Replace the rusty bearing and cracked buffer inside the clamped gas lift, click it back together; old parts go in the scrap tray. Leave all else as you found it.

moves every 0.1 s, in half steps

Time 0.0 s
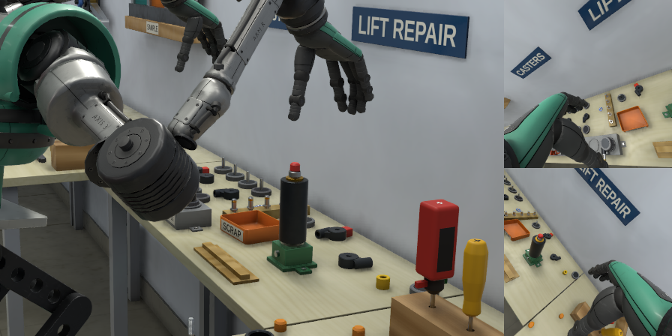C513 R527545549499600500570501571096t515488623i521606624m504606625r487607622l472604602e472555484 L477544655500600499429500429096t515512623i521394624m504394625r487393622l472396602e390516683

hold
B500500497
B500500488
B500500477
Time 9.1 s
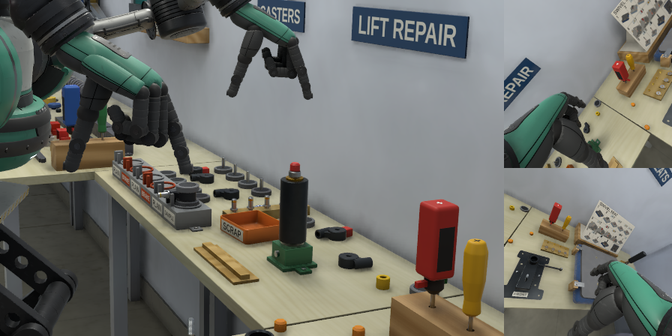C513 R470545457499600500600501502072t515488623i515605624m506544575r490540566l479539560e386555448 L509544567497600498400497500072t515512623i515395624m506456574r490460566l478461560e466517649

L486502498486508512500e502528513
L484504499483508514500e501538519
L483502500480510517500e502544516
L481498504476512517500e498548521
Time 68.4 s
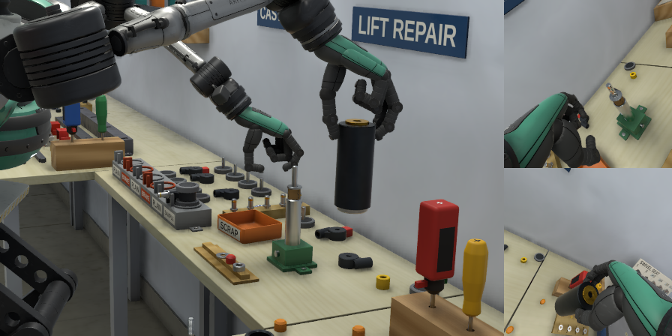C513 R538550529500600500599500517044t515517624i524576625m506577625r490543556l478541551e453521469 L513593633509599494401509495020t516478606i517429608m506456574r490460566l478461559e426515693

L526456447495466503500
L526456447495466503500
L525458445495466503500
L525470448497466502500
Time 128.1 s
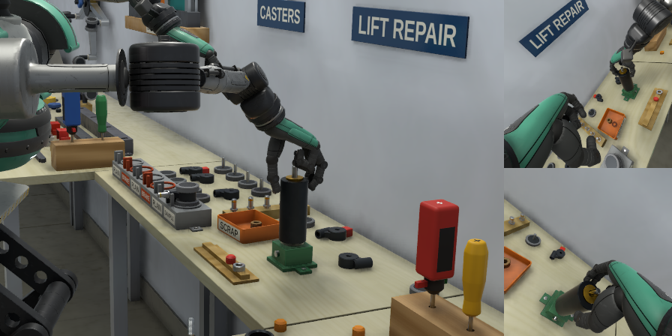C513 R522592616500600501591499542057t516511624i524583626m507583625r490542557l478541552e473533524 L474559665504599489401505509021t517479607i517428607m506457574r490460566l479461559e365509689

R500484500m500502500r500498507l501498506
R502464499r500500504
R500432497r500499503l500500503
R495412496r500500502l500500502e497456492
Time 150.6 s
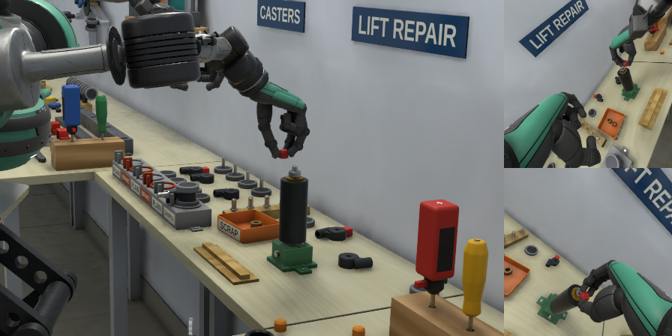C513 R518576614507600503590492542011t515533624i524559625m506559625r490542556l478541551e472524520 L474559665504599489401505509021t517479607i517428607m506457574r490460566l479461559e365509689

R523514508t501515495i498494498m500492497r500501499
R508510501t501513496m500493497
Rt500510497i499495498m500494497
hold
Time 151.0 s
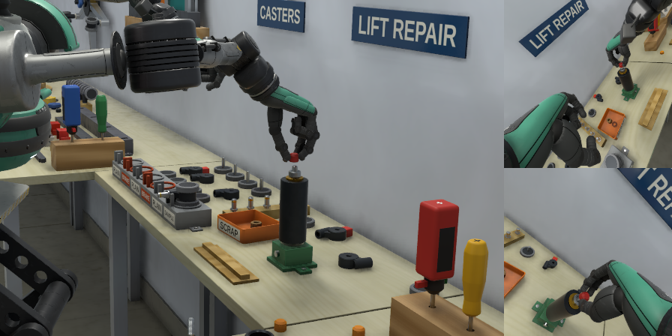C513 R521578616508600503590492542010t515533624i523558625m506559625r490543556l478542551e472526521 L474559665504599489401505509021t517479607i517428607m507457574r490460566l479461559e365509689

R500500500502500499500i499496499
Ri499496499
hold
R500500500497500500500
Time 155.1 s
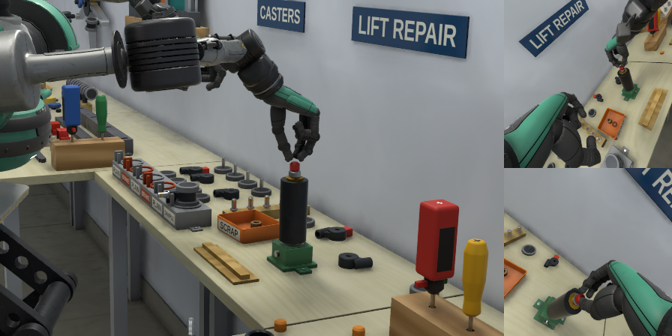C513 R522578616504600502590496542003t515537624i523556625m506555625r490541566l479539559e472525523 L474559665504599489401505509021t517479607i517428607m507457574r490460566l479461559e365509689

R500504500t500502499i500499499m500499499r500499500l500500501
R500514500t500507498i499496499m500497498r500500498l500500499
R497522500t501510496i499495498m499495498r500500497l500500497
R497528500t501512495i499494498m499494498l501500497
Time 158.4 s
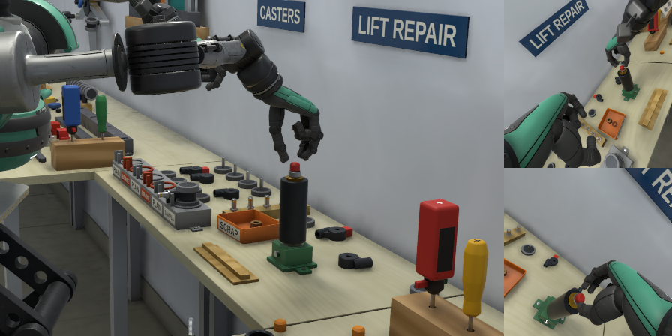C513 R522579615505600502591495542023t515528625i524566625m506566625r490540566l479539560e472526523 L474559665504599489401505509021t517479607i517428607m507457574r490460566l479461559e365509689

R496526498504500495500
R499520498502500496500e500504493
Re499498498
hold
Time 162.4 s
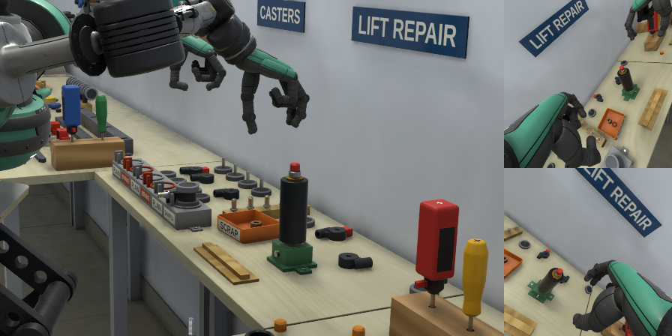C513 R510559591508600504590491542061t515509625i524585625m506585625r490541566l479539560e467516495 L474559665504599489401505509021t517479607i517428607m507457574r490460566l479461559e365509689

R475490447
R486494470
R495498489
R499500498
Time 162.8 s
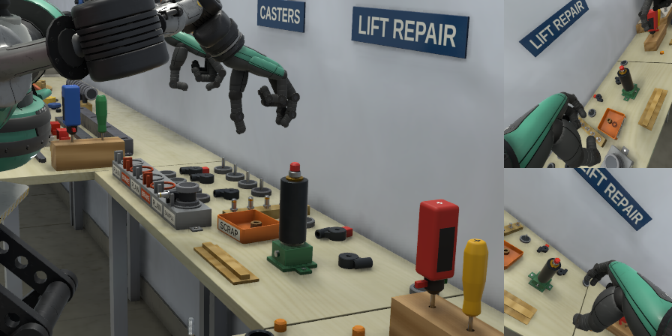C513 R506557583508600503590491542061t515509625i524585625m506585625r490541566l479539560e464516487 L474559665504599489401505509021t517479607i517428607m506457574r490460566l479461559e365509689

hold
hold
hold
hold
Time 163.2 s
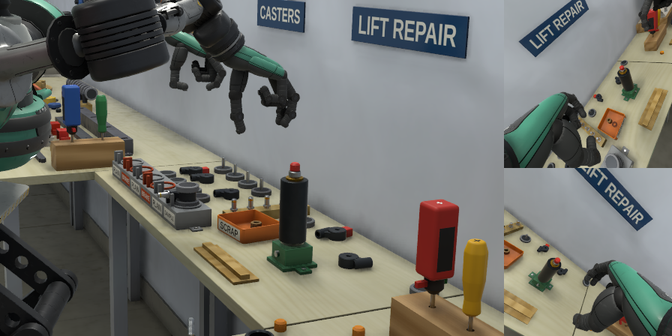C513 R506557583508600503590492542061t515509625i524585625m506585625r490541566l479539560e464516488 L474559665504599489401505509021t517479607i517428607m506457574r490460566l479461559e365509689

hold
hold
hold
hold
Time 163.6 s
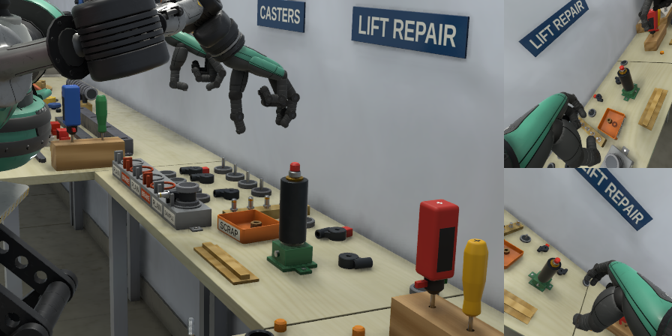C513 R506557583508600503590492542061t515509625i524585625m506585625r490541566l479539560e464516488 L474559665504599489401505509021t517479607i517428607m507457574r490460566l479461559e365509689

done
